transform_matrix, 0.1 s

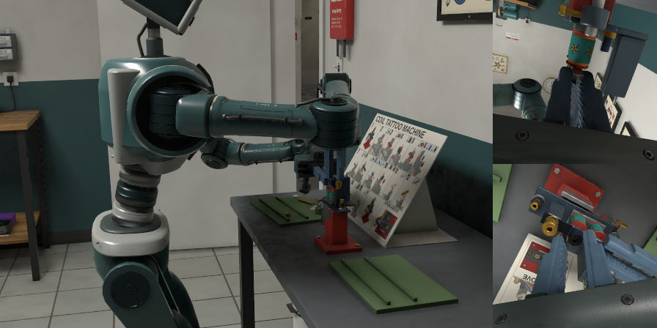R 435 -67 1030, 0 -1 -100, -67 74 0, 18. L 433 -23 1006, 1 -99 -17, 100 1 0, 9. Base. Camera -25 -1442 1379, 17 96 -22, 98 -18 -3
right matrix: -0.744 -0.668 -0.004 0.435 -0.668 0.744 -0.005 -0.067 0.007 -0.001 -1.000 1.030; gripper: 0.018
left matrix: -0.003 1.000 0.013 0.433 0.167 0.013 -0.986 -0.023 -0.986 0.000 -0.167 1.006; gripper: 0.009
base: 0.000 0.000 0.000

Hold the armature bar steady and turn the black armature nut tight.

right matrix: -0.333 -0.943 -0.001 0.435 -0.943 0.333 -0.008 -0.067 0.008 -0.002 -1.000 1.029
left matrix: -0.003 1.000 0.013 0.433 0.167 0.013 -0.986 -0.023 -0.986 -0.001 -0.167 1.006; gripper: 0.006
